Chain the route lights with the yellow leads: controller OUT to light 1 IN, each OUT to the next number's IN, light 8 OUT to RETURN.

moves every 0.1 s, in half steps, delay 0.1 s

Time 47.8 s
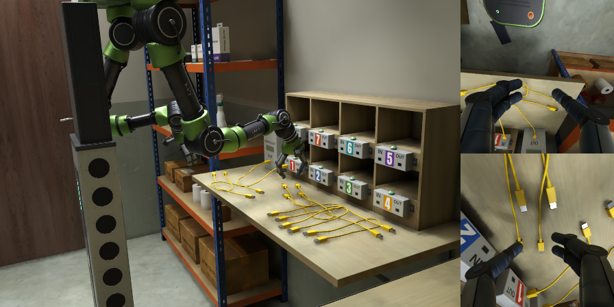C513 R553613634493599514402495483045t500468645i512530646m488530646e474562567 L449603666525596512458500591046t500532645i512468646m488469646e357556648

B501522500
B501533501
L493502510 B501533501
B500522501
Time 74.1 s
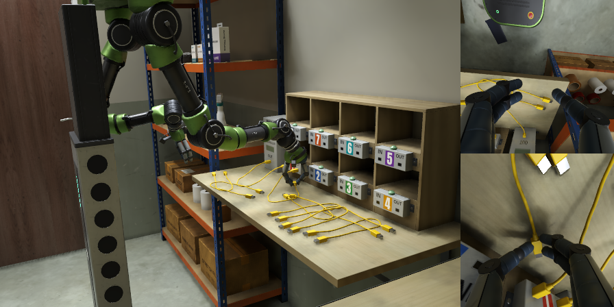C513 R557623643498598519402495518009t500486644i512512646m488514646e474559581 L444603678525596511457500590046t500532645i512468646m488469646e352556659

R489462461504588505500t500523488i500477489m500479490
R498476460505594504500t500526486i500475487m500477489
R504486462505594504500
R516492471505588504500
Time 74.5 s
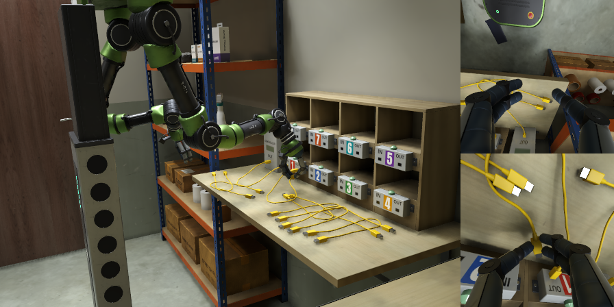C513 R555615637506598521421492561009t500486644i512512646m488514646e472560580 L444603678525596512457500590046t500532645i512468646m488469646e352556659

R529500481505578504500
R540506498504556502500
R543510508501534502500t500521490i500479490m500481491
R531508512t500518492i500481491m500484493
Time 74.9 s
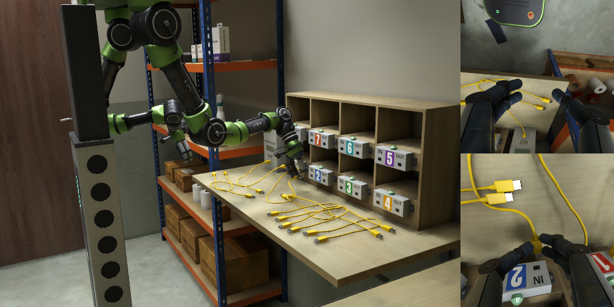C513 R560615633514597520458488590009t500486644i512512646m488513646e477557584 L444603678525596512457500590046t500532645i512468646m488469646e352556659

R515504507500506500500
R503500500500502500500t500518492
hold
hold
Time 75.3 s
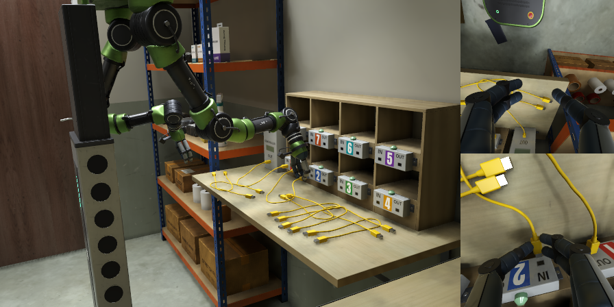C513 R564616635515597519464488593010t500486644i512512646m488514646e481555587 L444603678525596512457500590046t500532645i512468646m488469646e352555659

hold
hold
hold
hold
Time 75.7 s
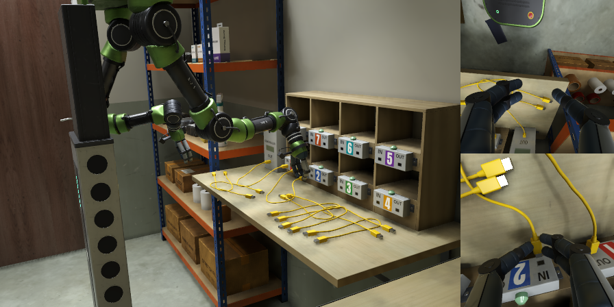C513 R564616634515597519464488593010t500486644i512512646m488514646e482554587 L444603678525596512457500590046t500532645i512468646m488469646e352556659

hold
hold
R504496502501500502500
R511494504502500503500
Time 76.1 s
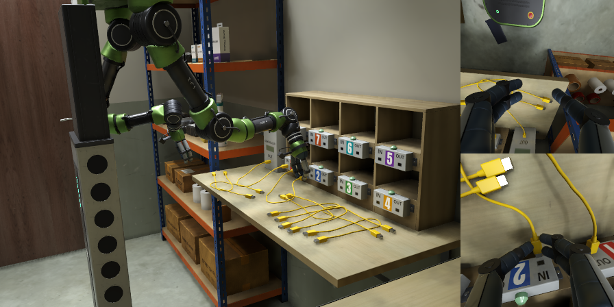C513 R564616634515597519464488592010t500486644i512512646m488514646e482554587 L444603678525596512457500590046t500532645i512468646m488469646e352556659

R516494508
R515496507
R515498507
R514498505
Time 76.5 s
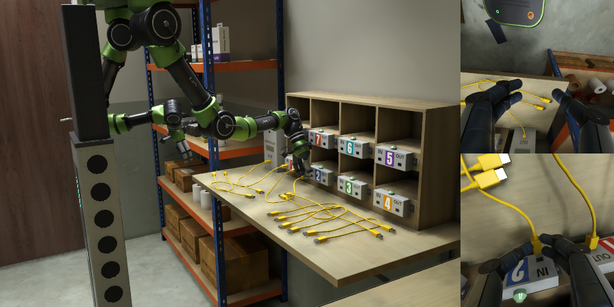C513 R566616635513597519464486592010t500486644i512512646m488514646e484553588 L444603678525596512457500590046t500532645i512468646m488469646e352556659

R512498506
R511498504
hold
Rt500520490i500479489m500481491
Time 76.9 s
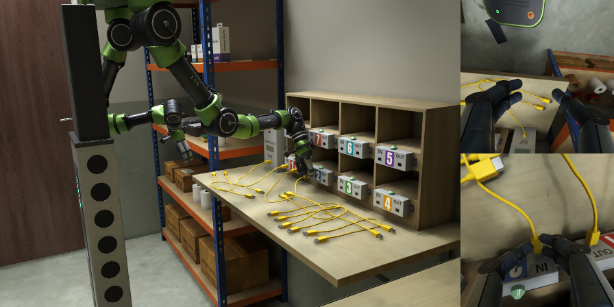C513 R568616637513597519464486592010t500486644i512512646m488514646e486551590 L444603678525596512457500590046t500532645i512468646m488469646e352555659

Rt500523489i500476488m500479490
Rt500526487i500474487m500476489
hold
hold
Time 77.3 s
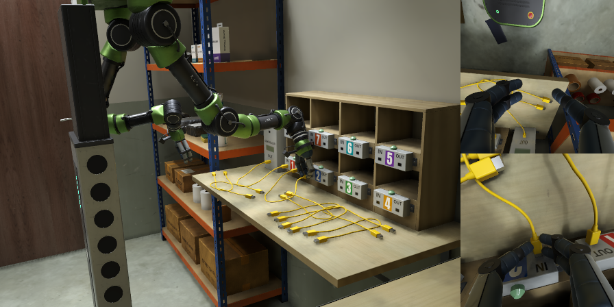C513 R569616637513597519464486592009t500486644i512511646m488513646e487551590 L444603678525596512457500590046t500532645i512468646m488469646e352556659

hold
R504498502
R508498504
R512498506
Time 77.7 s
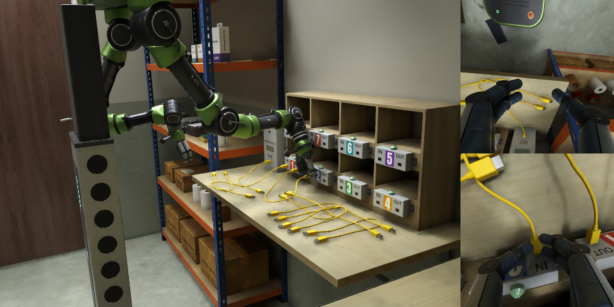C513 R569616637513597520464486592009t500486644i512511646m488513646e487550590 L444603678525596512457500590046t500532645i512468646m488469646e352556659

R515498507
R518498507
R520498507502500499500
R519500509
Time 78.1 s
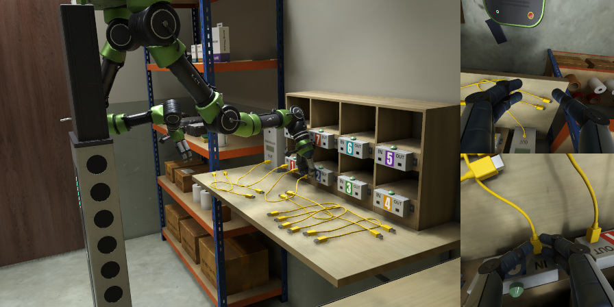C513 R570616637513597519464487592009t500486644i512511646m488513646e489549591 L444603678525596512457500590046t500532645i512468646m488469646e352556659

hold
Rt500527485i500477488m500478490
hold
hold
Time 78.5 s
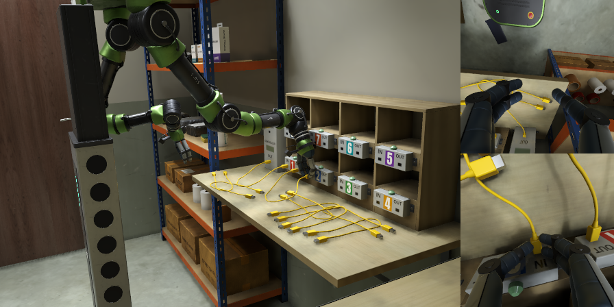C513 R570616637512597519464486592009t500486644i512511646m488513646e489548592 L443603678525596512457500590046t500532645i512468646m488469646e352556659

R507500502t500515494i500488495m500488496
R499498498t500499500i500499500m500499500
Rt500498500i500501500m500501500
R499500498t500498500i500502500m500503500
R497498500t500498500i500504500m500504500
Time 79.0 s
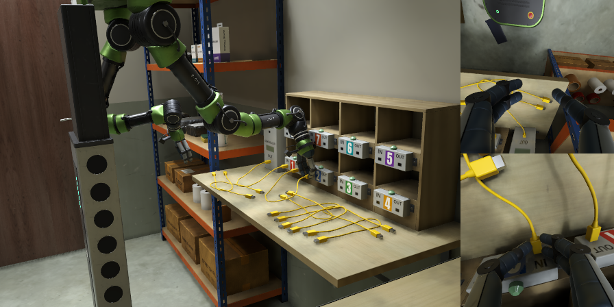C513 R570615637513597520464486592013t500483644i512512647m488514646e488549591 L444603678525596512457500590046t500532645i512468646m488469646e352556659

R493494498t500492500i500511499m500510500
R482480493500496500500t500482501i500517500m500519501
R468466487500490500500t500487501m500520500
R451458487498468501500t500493500m500512500
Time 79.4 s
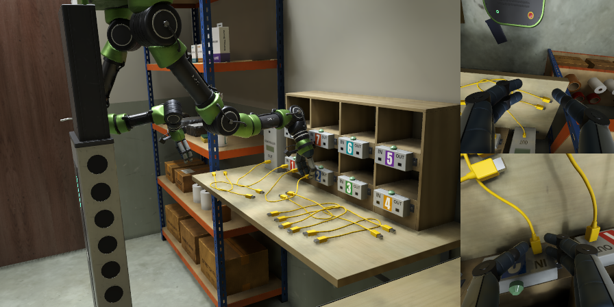C513 R570615637513597520464486592024t500478645i512519646m488519646e487550590 L444603678525596512457500590046t500532645i512468646m488469646e352556659

R437462492496446501500t500499500m500502500
R435478503493426500500
R438494513493414500500
R444506522492410499500m500498500
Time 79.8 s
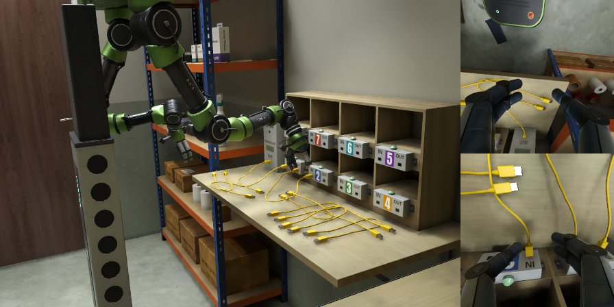C513 R560608636507598520441488580047t500468645i512531647m488533646e478557585 L444603678525596512457500590046t500532645i512468646m488469646e351555659

R446510525493408498500
R448512524495408496500
R447512522495406496500
R447510522495408496500
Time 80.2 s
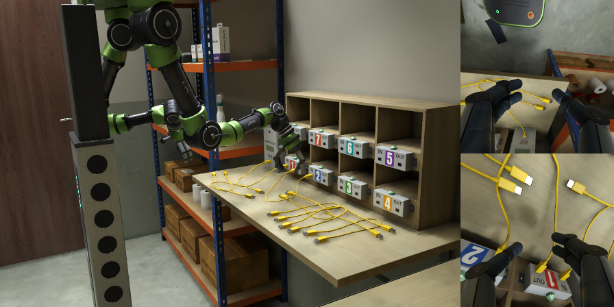C513 R551610640497599517408491538046t500468645i512531647m488531646e471560581 L444603678525596512457500590046t500532645i512468646m488469646e352556659

R447510522495408494500
R449510522496414495500
R455510520498422494500
R465508516499436496500
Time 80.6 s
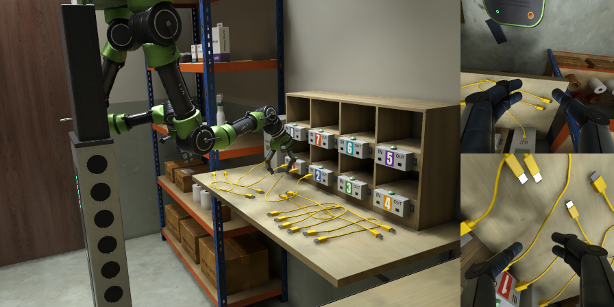C513 R541612645493599510401494485046t500468645i512531647m488531646e465563577 L444603678525596512457500590046t500532645i512468646m488469646e352556659

R473506510499452496500
R484504505500472497500
R491502502
hold
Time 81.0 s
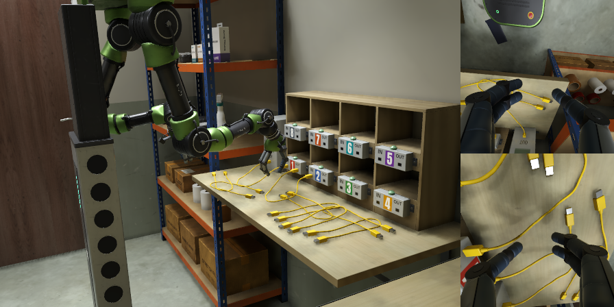C513 R536613647492599507411496455046t500468645i512531647m488531646e463564576 L444603678525596512457500590046t500532645i512468646m488469646e352556659

R499498498
hold
R499498498500500500500 B500499500
B500492500
B500478500
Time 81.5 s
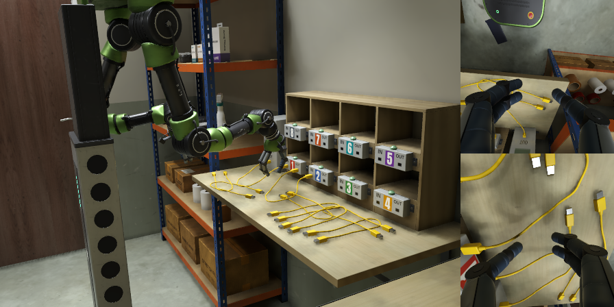C513 R536613647492599507412496453046t500468645i512531647m488531646e463564575 L444603678525596511457500590046t500532645i512468646m488469646e352556659

B500461500
B499449500
B499443499
B499442499
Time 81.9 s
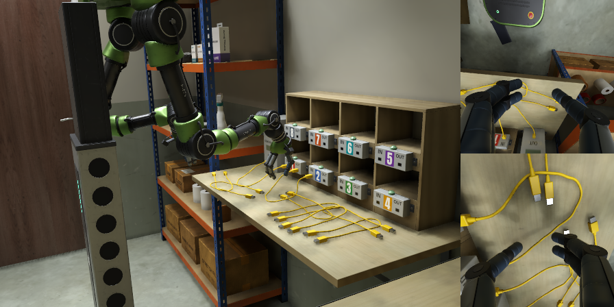C513 R543614633492599507412496453046t500468645i512531647m488531646e468564563 L451603664525596511457500590046t500532645i512468646m488469646e358556648

B500448499
B500459500
B500475500
hold
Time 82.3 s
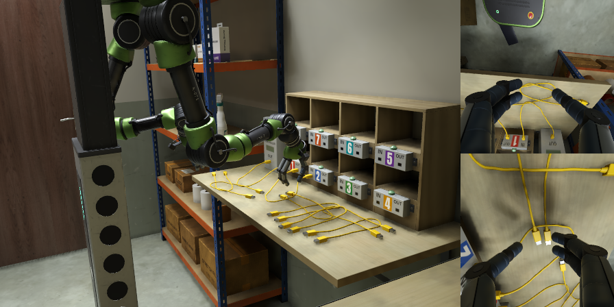C513 R552614613492599507412496453046t500468645i512531647m488531646e477564544 L460603644525596512458499591046t500532645i512468646m488469646e366556628

hold
hold
hold
hold
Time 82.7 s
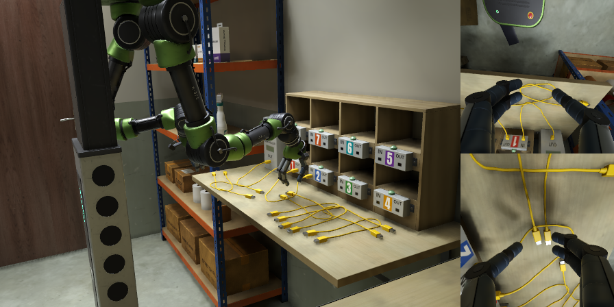C513 R551613614492600507412496453046t500468645i512531647m488531646e478564542 L459603645525596511457500590046t500532645i512468646m488469646e367555625

hold
R503510490
R501520492500498503500
R504526495
